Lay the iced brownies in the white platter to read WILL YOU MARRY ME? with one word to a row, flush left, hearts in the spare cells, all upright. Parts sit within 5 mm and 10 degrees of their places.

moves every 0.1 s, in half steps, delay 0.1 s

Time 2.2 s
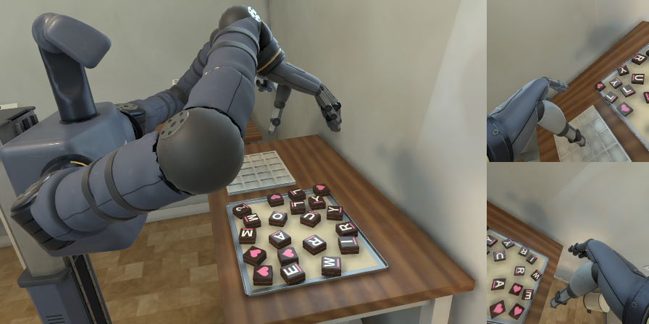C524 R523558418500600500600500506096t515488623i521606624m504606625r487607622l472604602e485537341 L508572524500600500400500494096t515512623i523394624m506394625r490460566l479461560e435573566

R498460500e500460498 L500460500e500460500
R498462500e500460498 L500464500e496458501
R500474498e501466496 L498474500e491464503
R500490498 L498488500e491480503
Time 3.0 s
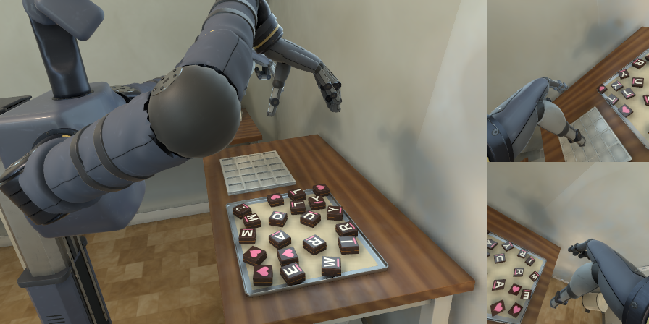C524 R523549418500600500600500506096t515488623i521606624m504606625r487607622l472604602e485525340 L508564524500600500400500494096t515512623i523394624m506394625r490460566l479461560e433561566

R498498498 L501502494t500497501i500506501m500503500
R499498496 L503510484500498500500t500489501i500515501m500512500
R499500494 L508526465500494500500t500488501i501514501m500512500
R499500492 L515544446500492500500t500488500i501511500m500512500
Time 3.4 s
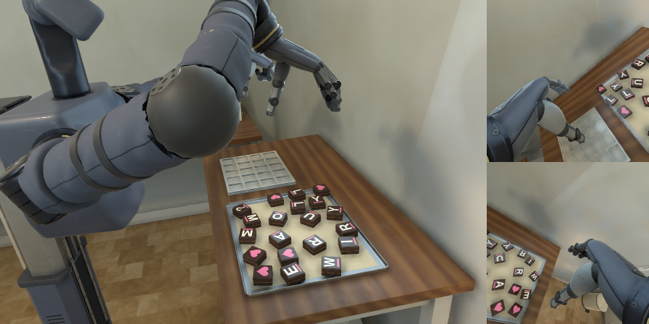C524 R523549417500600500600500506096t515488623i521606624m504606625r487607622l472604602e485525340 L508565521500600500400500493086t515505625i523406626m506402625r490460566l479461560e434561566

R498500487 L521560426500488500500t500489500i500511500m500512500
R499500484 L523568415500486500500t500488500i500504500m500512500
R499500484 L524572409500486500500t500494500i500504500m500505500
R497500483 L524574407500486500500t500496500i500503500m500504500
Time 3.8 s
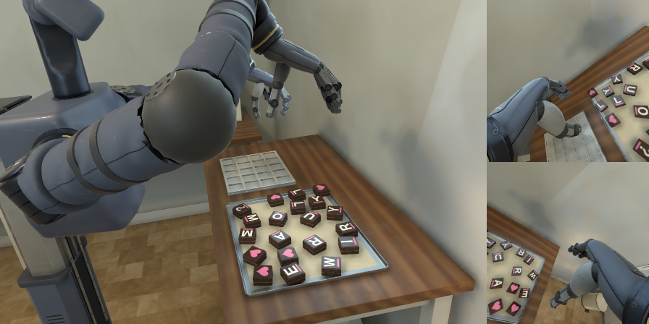C524 R523549415500600500600500506096t515488623i521606624m504606625r487607622l472604602e484526338 L513579505500600500401500484059t515490624i524416626m506417625r490460566l479461560e445567561

R495498481 L524574407500486500500t500497500i500502500r500500499
R495498481 L524574407500486500500t500488499i499506499m500507499r500500497l500500498e574536435
R495498479 L524574407500486498500t500497500i500502500m500502500r500500499l500500499e568520436
R495500479 L524574409500486498500t500502500i500499500m500499500r500500501l500500501e562518431
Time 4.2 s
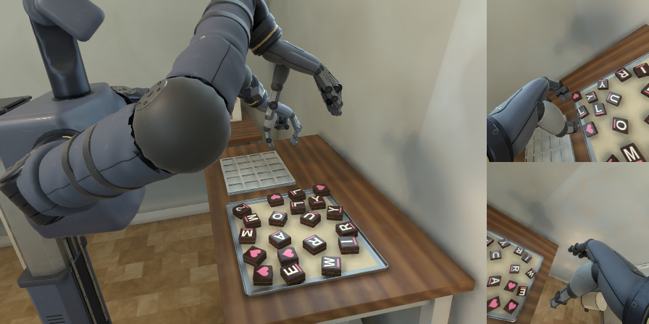C524 R522549411500600500600500506096t515488623i521606624m504606625r487607622l472604602e482527334 L519596484500600500404500473046t515482624i523421625m506422625r490460565l478461559e462575549

R495500481 L524572409500486500500e558530423
R497500481 L524574409500486500500e554538412
R497498481 L524574407500486500500e546542410
R497498481 L524574409500486500500l501500500e538540409
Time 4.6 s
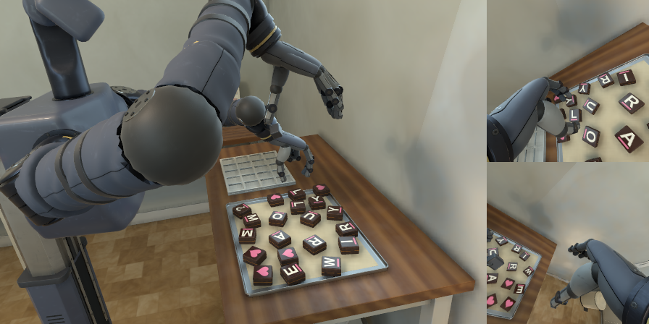C524 R521549406500600500600500506096t515488623i521606624m504606625r487607622l472604602e480528331 L524612464500600500407500463052t515487624i524419625m506420625r490460566l478461560e476582532

R497498483 L521574410498486500500e528538407
R496500485 L521570414498486498500e521534410
R498500489 L519560426500488498500
R497500491 L516546442500492498500
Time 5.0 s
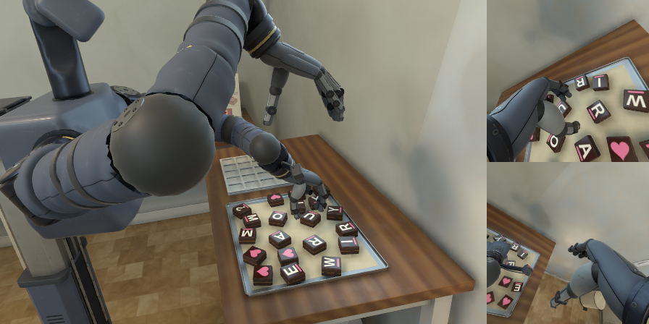C524 R521549403500600500600500506096t515488623i521606624m504606625r487607622l472604602e479529328 L529628445500600500412500453053t515487624i524419625m506419625r490460566l479461560e483590512

R499498494 L508530463498494500500
R498498498 L503516480
R498498500 L503506492
hold
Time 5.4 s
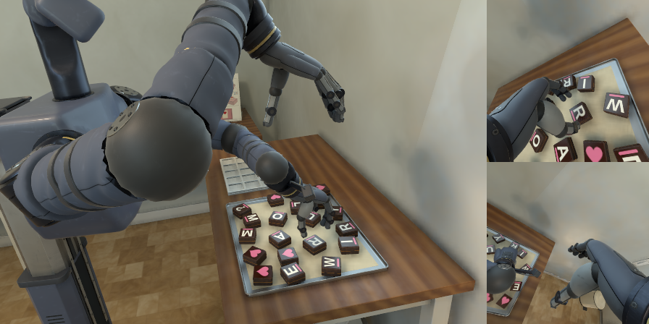C524 R520549401500600500600500506096t515488623i521606624m504606625r487607622l472604602e478529326 L531634437500600500414500450053t515487624i524419625m506419625r490460566l479461560e484593501

hold
hold
L496516501
L493534503502500500500t500497500i500504500m500503500
L495540503t500496500i500502500m500502500r500500499l500500499
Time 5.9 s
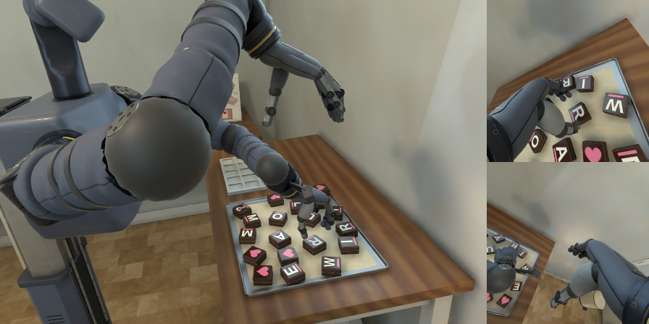C524 R520549401500600500600500506096t515488623i521606624m504606625r487607622l472604602e478529326 L531635437500600500413500450053t515487624i524419625m506419625r490460566l479461560e484594501

L500536502t500497500i500503500m500503500r500500499
L500528500t500496500i500505500m500505500r500499500
L500516500t500496500r500500501
Lt500496500i500505500m501505500
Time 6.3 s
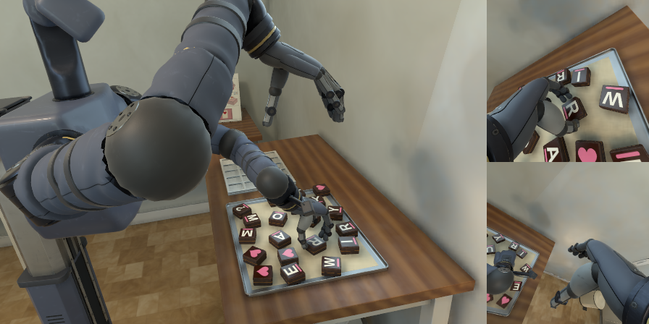C524 R520549401500600500600500506096t515488623i521606624m504606625r487607622l472604602e478529326 L531643438500600501414500450045t515483624i524423625m506424625r490460566l479461559e482598501

L500502500t500499500i500501500m501500500
Lt500496500i500502500m500501500r500500498l500500499
Lt500496499r500500497l500500498
L500502500t500495499i500503499m500503499r500500497l500500497
Lr500500497
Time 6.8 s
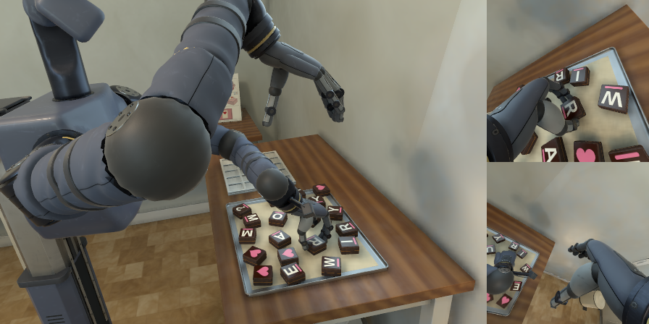C524 R520549401500600500600500506096t515488623i521606624m504606625r487607622l472604602e478529326 L531644438500600500414500450041t515481624i524426626m506426625r490460565l479461558e482598501

Ll500499498
Li500502500r500499498
L500498500t501496500
L500488500
L500474502e508484503
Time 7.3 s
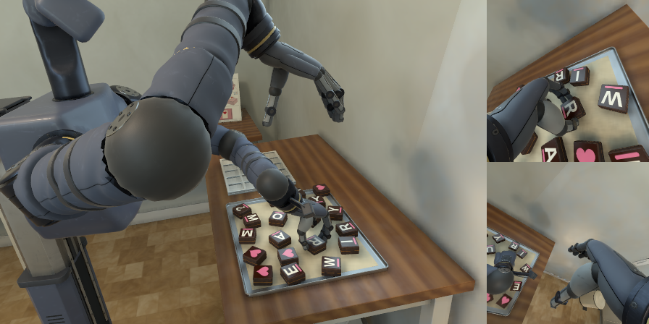C524 R520549401500600500600500506096t515488623i521606624m504606625r487607622l472604602e478529326 L531644438500600500414500450039t515481624i524427625m507427625r490459561l478460555e482598501

R500500500 L497460508500498500500e509478508
L493454517500494500500e506482513
L485458540500488500500e499490530
L478466567500482500500e492494549
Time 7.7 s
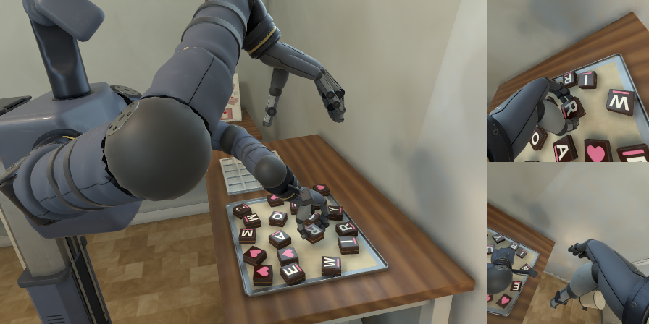C524 R520549401500600500600500506096t515488623i521606624m504606625r487607622l472604602e478529326 L530635440500600500415500447038t516480624i524427625m507427625r490459561l478460555e483595503

L470480592500474500500e482494570
L463492607500470500500e483470586
L460498615500468500500e484444595
L460498617500466500500e480430594
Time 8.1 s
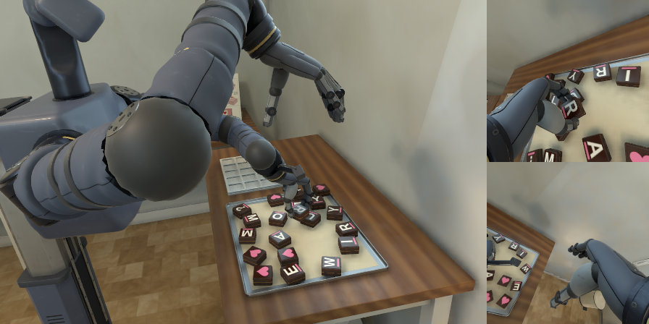C524 R520549401500600500600500506096t515488623i521606624m504606625r487607622l472604602e478529326 L523632461501600500427500431038t516480624i524427625m507427625r490459561l478460555e480591518

L460500615500466502500e475422587
L460500615502466502500e468422584
L460500617502466502500e458426578
L460500617500466502500e445444576
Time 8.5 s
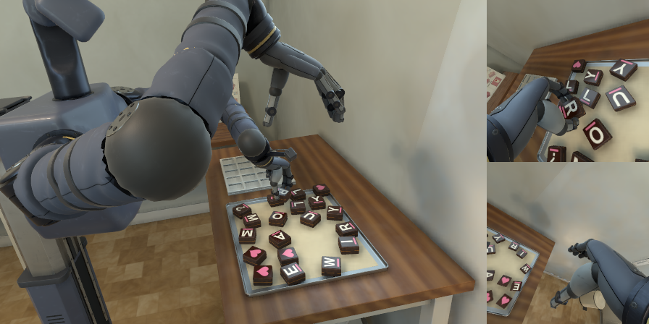C524 R520549401500600500600500506096t515488623i521606624m504606625r487607622l472604602e478529326 L513632486501600500447501415038t516480624i524427625m507427625r490459561l478460555e474576537

L462498617500466502500e433470570
L460500615500468500500e424484566
L460500615500468500500
L462498615502468500500
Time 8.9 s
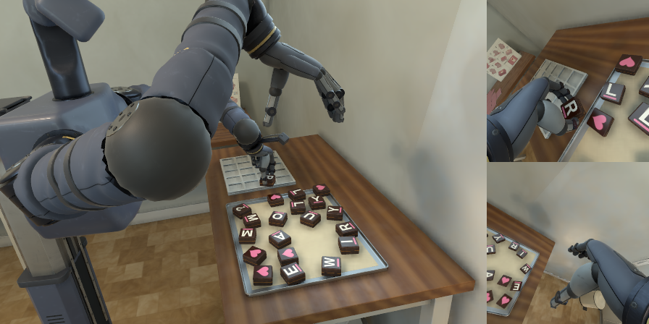C524 R520549401500600500600500506096t515488623i521606624m504606625r487607622l472604602e478529326 L504632512501600500470500405038t516480624i524427625m507427625r490459561l478460555e459567553

L460500615502468500500
L461502613500466500500
L461504611500466500500
L463504607502470500500
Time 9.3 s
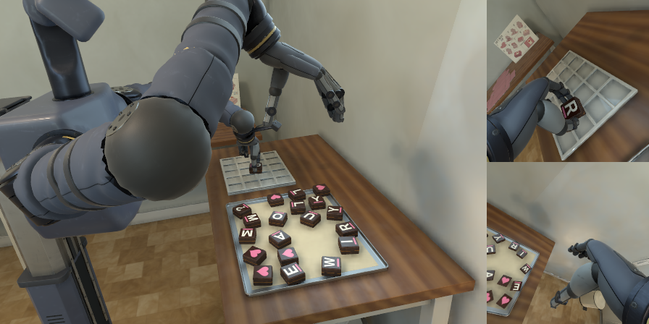C524 R520549401500600500600500506096t515488623i521606624m504606625r487607622l472604602e478529326 L495632537500600500495500400038t516480624i524427625m507427625r490459561l478460555e439565564

L468506594502474502500
L475506573500478500500
L484504546500486500500
L492504525500494500500
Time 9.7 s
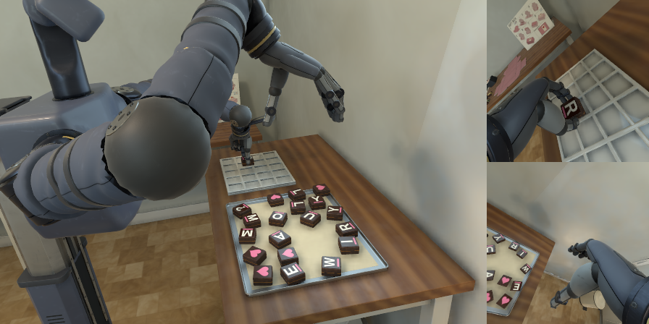C524 R520549402500600500600500506096t515488623i521606624m504606625r487607622l472604602e478529326 L489633556500600500514500401038t516480624i524427625m507427625r490459561l478460555e425563568

L496502511502498500500
hold
hold
hold
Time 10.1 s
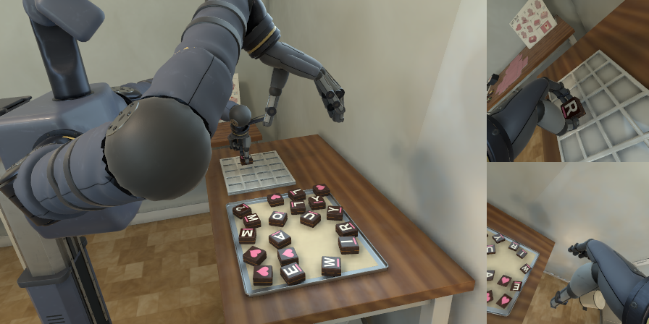C524 R520549401500600500600500506096t515488623i521606624m504606625r487607622l472604602e478529326 L488634558500600500515500401038t516480624i524427625m507427625r490459561l478460555e423563568

hold
L498516500
L496534499
L496542499
L500538500i500502500e510500500
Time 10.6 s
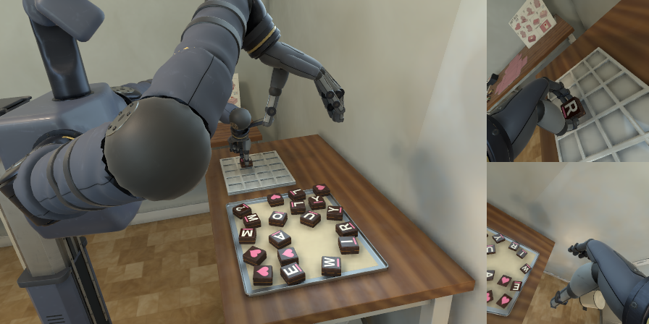C524 R520549401500600500600500506096t515488623i521606624m504606625r487607622l472604602e478529326 L487637558500600500515500401038t516480624i524427625m507427625r490459561l478460555e424564568

L500526500t500499500i500501500m500501500
L500510498t500501500i500499500m500499500
Lt500502500i500497500m500498500
L500500500t500504500i500496500m500496500
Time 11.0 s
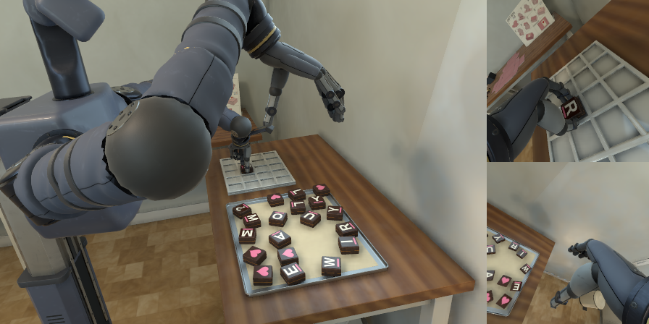C524 R521549401500600500600500506096t515488623i521606624m504606625r487607622l472604602e478529326 L487643558500600500515500401039t516480624i524427625m507427625r490459561l478460555e426564568

hold
L500500500i500498500r500500501l500500501
L500498500m500499500r500500502l500501502
L500488500m500499500l501501503
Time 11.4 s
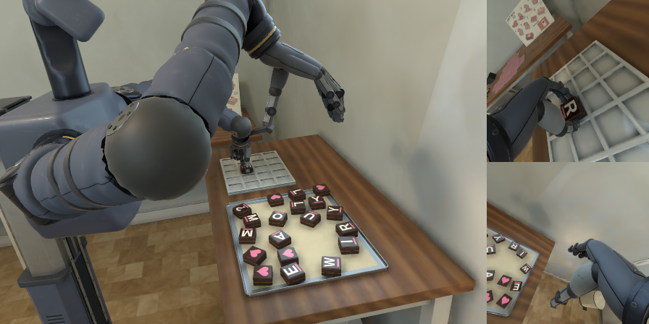C524 R520549401500600500600500506096t515488623i521606624m504606625r487607622l472604602e478529326 L487643558500600500515500401046t516484624i524423625m507423625r490459561l478460555e426564568

L500478498r500500502l501501503
L503470492498504500500t499501500r500500502
L509466483498508500500t499503500i500497500m500497500r500500502
L522466463500514500500r500500502l500500501
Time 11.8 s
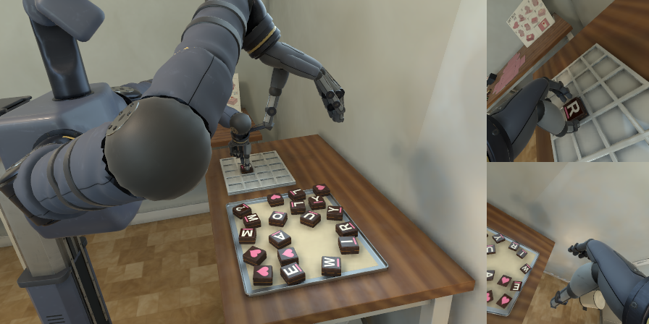C524 R520549401500600500600500506096t515488623i521606624m504606625r487607622l472604602e478529326 L488639557500600500514500401047t515484624i524422625m507422625r490459564l479461559e425563568

L537472439500522500500t500502500
L550484419502532500500
L559494403500538500500
L562498397500540500500e580508471
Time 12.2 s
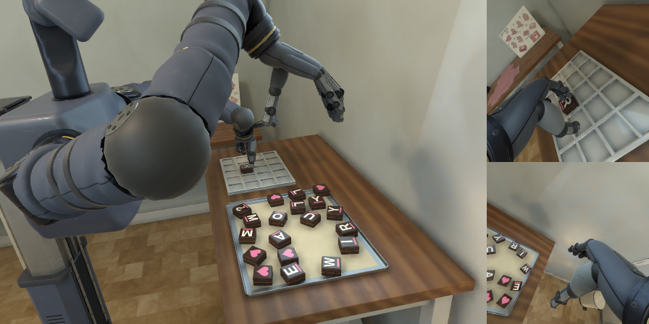C524 R520549401500600500600500506096t515488623i521606624m504606625r487607622l472604602e478529326 L495633545500600500497500400053t515487624i524420625m507419625r490459566l479461560e433564566

L562500397500542500500e581504465
L562500397500542500500
L560500397500540500500
L562500395498540500500
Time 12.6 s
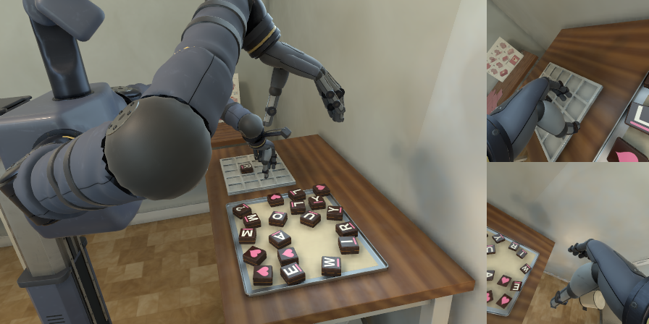C524 R520549401500600500600500506096t515488623i521606624m504606625r487607622l472604602e478529326 L509633523500600500466500406053t515487624i524420625m507419625r490459566l479461560e451566559

L562500395498540500500e570502447
L562500397500542498500e566496444
L562498397500542498500
L562498397498540500500
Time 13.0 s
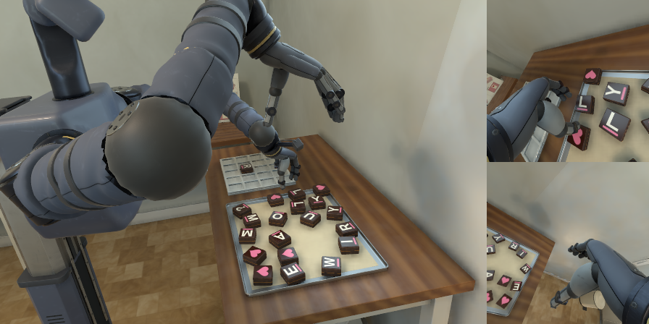C524 R521549401500600500600500506096t515488623i521606624m504606625r487607622l472604602e478529326 L524633500500600501439500421053t515487624i524420625m507419625r490459566l479461560e467567547

L562498397498540500500
L560502397500542500500e548502433
L560504397500542498500e544496432
L562506399498540498500
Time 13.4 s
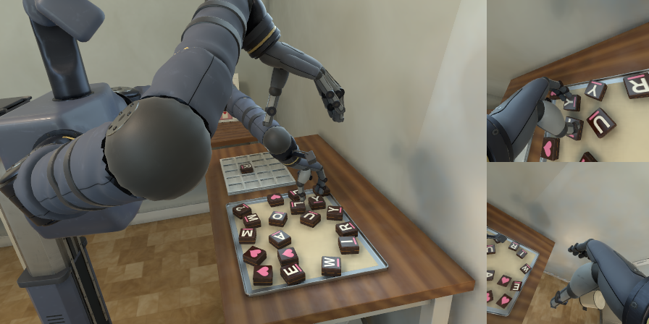C524 R520549401500600500600500506096t515488623i521606624m504606625r487607622l472604602e478529326 L538633477499600501417500444053t515487624i524420625m507419625r490459566l479461560e479568532

L559510405498538500500
L549512417498532500500
L539512436498526498500
L525510460498516498500e512504466
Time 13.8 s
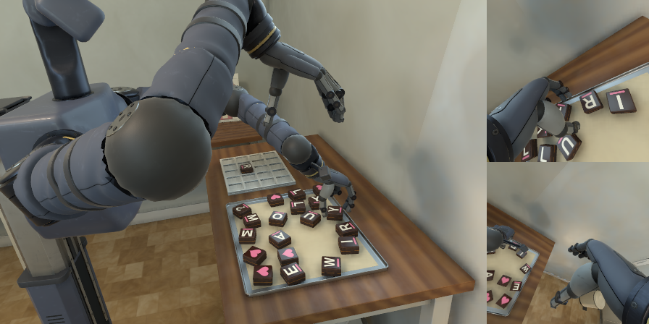C524 R521549401500600500600500506096t515488623i521606624m504606625r487607622l472604602e478529326 L550635456499600500405499469053t515487624i524420625m507419625r490459566l479461560e487570517

L514506478500508500500
L505502493500504500500
hold
hold
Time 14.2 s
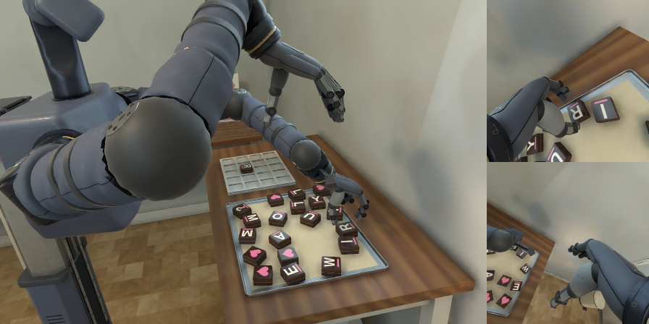C524 R520549401500600500600500506096t515488623i521606624m504606625r487607622l472604602e478529326 L554637450500600500403500478053t515487624i524420625m507419625r490459566l479461560e489570512

hold
L500514500
L502526500t500497500i500503500m500504500
L500530500t500495500i499502500m500502500r500500499l500500499
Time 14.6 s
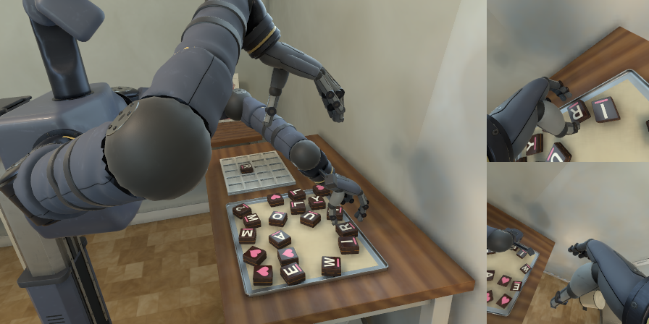C524 R520549401500600500600500506096t515488623i521606624m504606625r487607622l472604602e478529326 L555638450500600500403500478053t515487624i524420625m507419625r490459566l479461560e488571512

L500528500t500496500i500503500m500502500r500501500l501500500
L500520502t500495500i500505500m500505500l501500500
L500512502t500496500i500505500
Lt500496500i500505500m500504500
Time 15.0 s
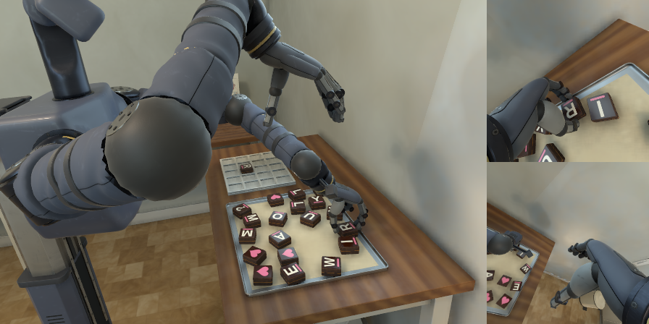C524 R521549401500600500600500506096t515488623i521606624m504606625r487607622l472604602e478529326 L555644450500600500403500478044t515482625i524423625m507423625r490460566l479461560e488574511

Lt500498500i500501500m499500500
L500504500t500496499i500501500r500499498l500500498
Lt500495499i500503500m500502500r500500497
Lr500500497l500500497
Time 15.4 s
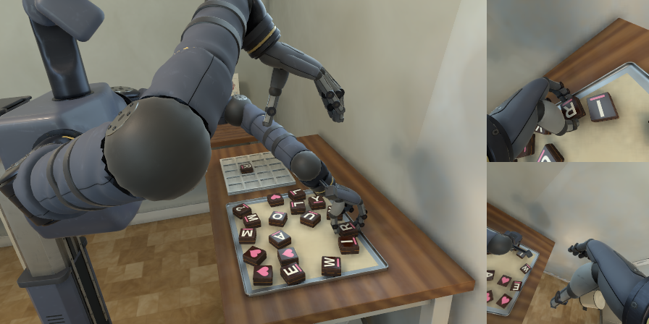C524 R520549401500600500600500506096t515488623i521606624m504606625r487607622l472604602e478529326 L555644450500600500403500477041t515481625i524425626m506425625r490460565l479461559e488575511

L500500500r500500497
Ll500499498
Li499502499r499499498
L500498500
L500488500
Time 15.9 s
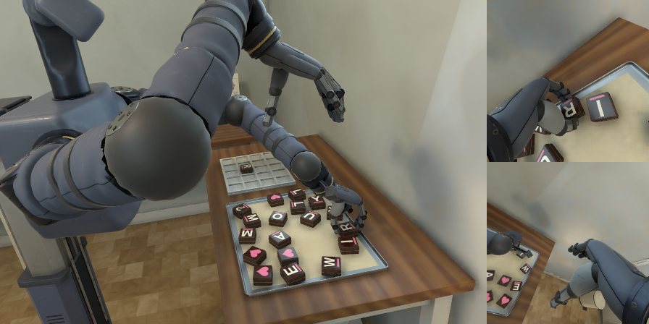C524 R520549401500600500600500506096t515488623i521606624m504606625r487607622l472604602e478529326 L555644450500600500403500477039t515480624i524426626m506426625r490460561l479460555e488575511

L500474500
L495460505500506500500e502472514
L489454514500514500500
L478456533500530500500
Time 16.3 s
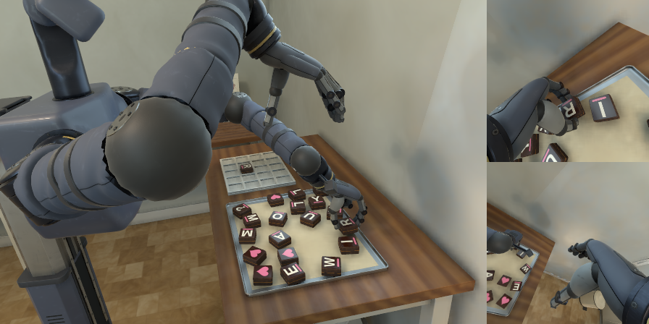C524 R521549401500600500600500506096t515488623i521606624m504606625r487607622l472604602e478529326 L554639450500600500402500479039t515480624i523426625m506426625r490459561l479460555e488571512

L465466553500550500500
L453480573500570500500e442474616
L445492584500580502500e430468616
L448498576498574502500e436454591
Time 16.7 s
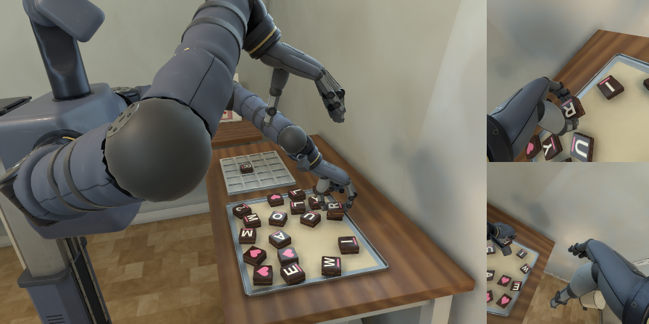C524 R521549401500600500600500506096t515488623i521606624m504606625r487607622l472604602e478530326 L547632461500600501401500515039t515480624i523426625m506426625r490459561l479460555e480565531

L455500563498564502500e449452564
Re498496498 L460500558500558500500e455458547
Re498500500 L464500557500554500500e459480540
L466500555500552500500e457506537
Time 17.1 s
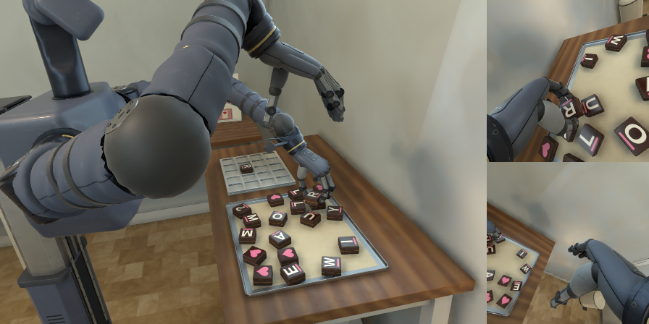C524 R520549401500600500600500506096t515488623i521606624m504606625r487607622l472604602e478529326 L536632476500600501421500561039t515480624i523426625m506426625r490459561l479460555e468556547

L466500555500552502500e460522534
L462500558500558502500e460530530
L456500566500566500500i500502500m500502499e463528526
L451502571500572500500e470522519
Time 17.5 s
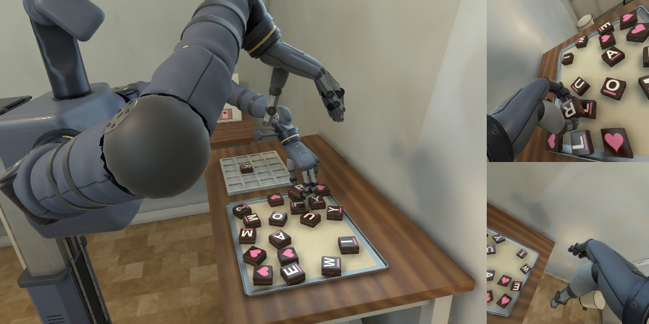C524 R520549402500600500600500506096t515488623i521606624m504606625r487607622l472604602e478529326 L529632488500600500452500588038t515480624i523426625m506426625r490459561l479460555e458559554

L446500578500580500500e480516513
L441498585500586500500e484508509
L440500591500590502500e491502505
L440500591502590502500
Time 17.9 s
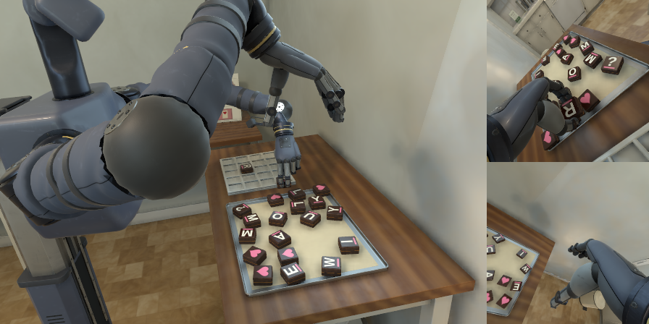C524 R520549401500600500600500506096t515488623i521606624m504606625r487607622l472604602e478529326 L517632505501600500508500600038t515480624i524427625m506427625r490459561l479460555e452563558

L440502589502590502500
L438504591502590502500
L440504591504588501500e489492506
L443506586504584501500e484486509
